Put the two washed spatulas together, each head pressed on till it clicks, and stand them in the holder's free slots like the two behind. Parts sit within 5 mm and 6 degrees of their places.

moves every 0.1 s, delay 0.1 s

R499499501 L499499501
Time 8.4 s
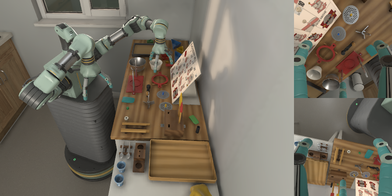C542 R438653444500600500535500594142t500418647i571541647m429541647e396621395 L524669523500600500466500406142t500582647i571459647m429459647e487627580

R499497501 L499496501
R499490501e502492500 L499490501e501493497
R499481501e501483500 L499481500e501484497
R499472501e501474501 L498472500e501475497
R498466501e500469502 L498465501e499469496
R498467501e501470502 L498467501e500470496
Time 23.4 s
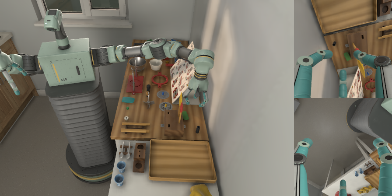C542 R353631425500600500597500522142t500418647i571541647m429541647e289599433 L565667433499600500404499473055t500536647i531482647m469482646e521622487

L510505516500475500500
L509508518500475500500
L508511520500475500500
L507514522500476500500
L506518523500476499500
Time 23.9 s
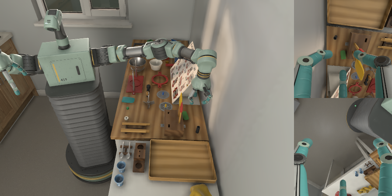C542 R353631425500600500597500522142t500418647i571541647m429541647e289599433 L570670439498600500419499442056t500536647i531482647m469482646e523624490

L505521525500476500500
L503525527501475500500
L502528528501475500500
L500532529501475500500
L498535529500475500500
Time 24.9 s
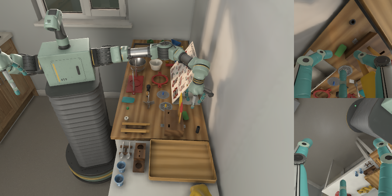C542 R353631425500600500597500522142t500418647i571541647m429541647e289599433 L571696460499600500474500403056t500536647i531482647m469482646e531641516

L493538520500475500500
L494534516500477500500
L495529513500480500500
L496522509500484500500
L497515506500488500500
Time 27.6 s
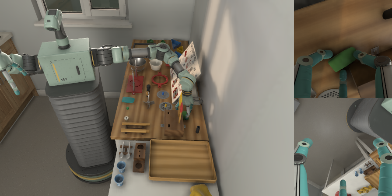C542 R353631425500600500597500522142t500418647i571541647m429541647e289599433 L566731470503598482514481403055t500536647i531483646m469483646e529657540

Lt500488500
Lt500499500i499500500m501500500
Lt500497499i495502499m504502499
Lt500495498i492504497m507504497
hold
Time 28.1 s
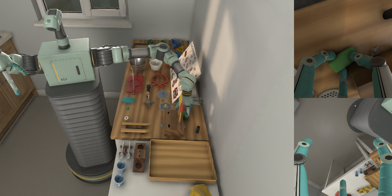C542 R353631425500600500597500522142t500418647i571541647m429541647e289599433 L566731470503598482514482403040t500527646i525486646m475486646e529657540

Lt500495499m508504498
Lm507503498
Lt500497499
hold
hold
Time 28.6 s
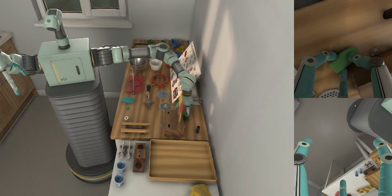C542 R353631425500600500597500522142t500418647i571541647m429541647e289599433 L566731470503598482514481403033t500522645i523488646m477488646e529657540

L500498503
L501498506501500500500
L502497510503499501500
L503497513504499501500
L504497514504500501500
L503498514504500500500
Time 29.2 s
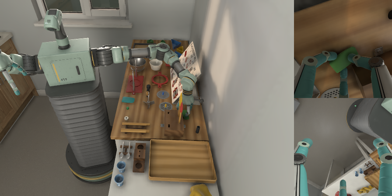C542 R353631425500600500597500522142t500418647i571541647m429541647e289599433 L567731473502599484515484402032t500521645i523489645m477489646e529657541

L503498513504500500500
L502499511504500500500
hold
hold
Lt500503500i497499499m503500499
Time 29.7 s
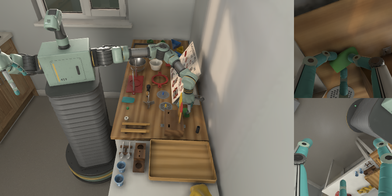C542 R353631425500600500597500522142t500418647i571541647m429541647e289599433 L568730477502599489514488402032t500521645i523489646m477489646e528657541

Lt500509501i503496500m497496500
Lt500514502i508493501m493493501
Lt500512502i508493501m492493501
hold
Lm497498500
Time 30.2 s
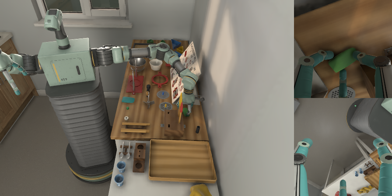C542 R353631425500600500597500523142t500418647i571541647m429541647e289599433 L568731478501599489515489402053t500535646i530483646m470483646e529657541

hold
L499497500
L499493500
L499488498
L499483493503500501500
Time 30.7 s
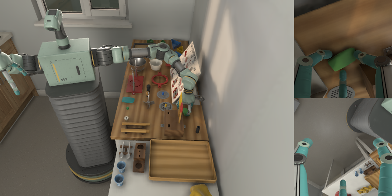C542 R353631425500600500597500522142t500418647i571541647m429541647e289599433 L568730477502599489515489402056t500536647i531482647m469482646e529656541

L500480487507500501500
L502482484509500501500
L502486484509500501500
L501492490507500501500
L500495495
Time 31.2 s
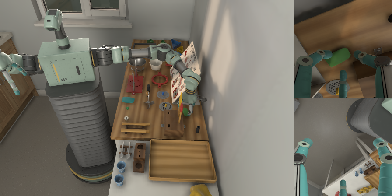C542 R353631425500600500597500522142t500418647i571541647m429541647e289599433 L569724472500600498515498401056t500536647i531482647m469482646e530653533

hold
hold
hold
hold
L499502500
L499506501
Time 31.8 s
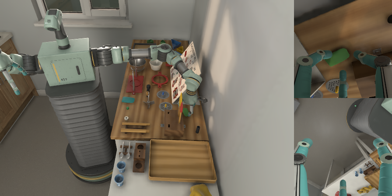C542 R353631425500600500597500522142t500418647i571541647m429541647e289599433 L569724472500600501515501401056t500536647i531482647m469482646e531652530

L499512502499500500500
L498516502
L498517501
L499515501
L499510500
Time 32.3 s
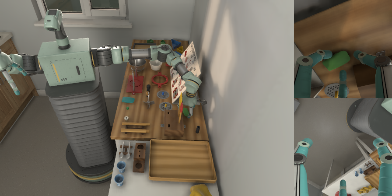C542 R353631425500600500597500522142t500418647i571541647m429541647e289599433 L569729472499600500515500401056t500536647i531482647m469482646e531653529

L499506500
hold
L498501501i500501500
hold
L499501501500500500500
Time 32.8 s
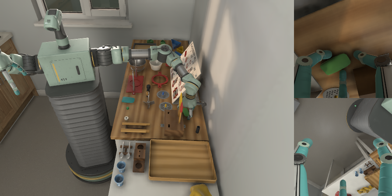C542 R353631425500600500597500522142t500418647i571541647m429541647e289599433 L569732472500600500515500401057t500536647i532481646m469482646e531653528

Lt500491500i493504501m506504501
Lt500488500i490506501m509506501
Lt500488500i490506500m510506500
Lt500492500i489507500m511507500
Lt500495500i495503500m505503500
Lt500499499i497502499m503501499
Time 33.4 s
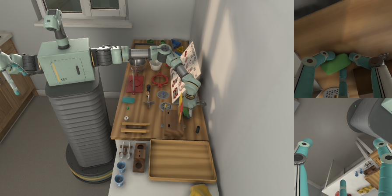C542 R353631425500600500597500522142t500418647i571541647m429541647e289599433 L569731472500600500515500401038t500524647i525486647m475486647e531653528

Lt500496498i493504497m507503497
Lt500494497i490505496m509505496
hold
Li491505497
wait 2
L499495502
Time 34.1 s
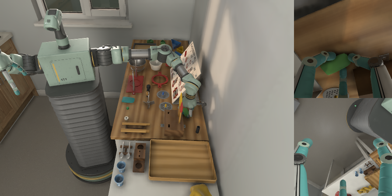C542 R353631425500600500597500522142t500418647i571541647m429541647e289599433 L569732472500600500515500401035t500522646i524486646m476487646e531653528

L498487501
L498471501499500500500
L498456500498501501500
L497440499497502503500
L496431499495503504500
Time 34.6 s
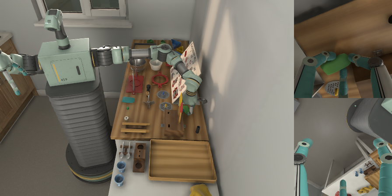C542 R353631425500600500597500522142t500418647i571541647m429541647e289599433 L569723471499600499514499401034t500522646i524487646m476487646e531653530

L495426497494504506500
L495425496492505508500
L493425494490507510500
L490426492489508511500
L486427489487508511500
